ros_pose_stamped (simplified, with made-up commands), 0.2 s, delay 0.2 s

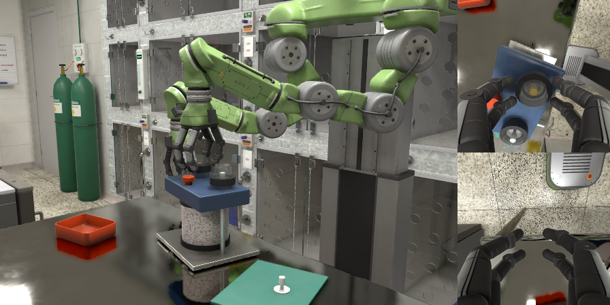R 377 -371 987, 0 0 -100, 0 100 0, 28, tips 18 -22 147, 18 21 146, -18 21 146, -18 -21 146. L 519 -98 1094, -1 0 -100, -99 -11 1, 55, tips 19 36 146, 18 -36 146, -18 -35 146, -18 35 146. Base. Camera 1164 696 1315, -67 -72 -19, -73 68 0
right_pose: {position: {x: 0.3774, y: -0.3707, z: 0.9871}, orientation: {x: 0.000, y: -1.000, z: -0.001, w: 0.001}}
right_gripper: {position: 0.0277}
right_thumb: {thumb_x: 0.0184, thumb_y: -0.0223, thumb_z: 0.1465}
right_index: {index_x: 0.0184, index_y: 0.0214, index_z: 0.1460}
right_middle: {middle_x: -0.0184, middle_y: 0.0214, middle_z: 0.1460}
right_ring: {ring_x: -0.0184, ring_y: -0.0214, ring_z: 0.1460}
left_pose: {position: {x: 0.5190, y: -0.0975, z: 1.0943}, orientation: {x: 0.745, y: -0.667, z: -0.001, w: 0.003}}
left_gripper: {position: 0.0554}
left_thumb: {thumb_x: 0.0185, thumb_y: 0.0356, thumb_z: 0.1462}
left_index: {index_x: 0.0184, index_y: -0.0358, index_z: 0.1463}
left_middle: {middle_x: -0.0184, middle_y: -0.0349, middle_z: 0.1461}
left_ring: {ring_x: -0.0184, ring_y: 0.0352, ring_z: 0.1462}
base: {forward: 0.0000, left: 0.0000, turn_left: 0.000}

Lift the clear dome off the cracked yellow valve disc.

right_pose: {position: {x: 0.3773, y: -0.3709, z: 0.9871}, orientation: {x: 0.000, y: -1.000, z: -0.001, w: 0.001}}
right_gripper: {position: 0.0280}
right_thumb: {thumb_x: 0.0184, thumb_y: -0.0223, thumb_z: 0.1469}
right_index: {index_x: 0.0184, index_y: 0.0218, index_z: 0.1461}
right_middle: {middle_x: -0.0184, middle_y: 0.0218, middle_z: 0.1461}
right_ring: {ring_x: -0.0184, ring_y: -0.0217, ring_z: 0.1461}
left_pose: {position: {x: 0.5193, y: -0.0984, z: 1.1081}, orientation: {x: 0.747, y: -0.665, z: -0.002, w: 0.002}}
left_gripper: {position: 0.0303}
left_thumb: {thumb_x: 0.0184, thumb_y: 0.0217, thumb_z: 0.1463}
left_index: {index_x: 0.0184, index_y: -0.0223, index_z: 0.1464}
left_middle: {middle_x: -0.0184, middle_y: -0.0224, middle_z: 0.1462}
left_ring: {ring_x: -0.0184, ring_y: 0.0217, ring_z: 0.1463}
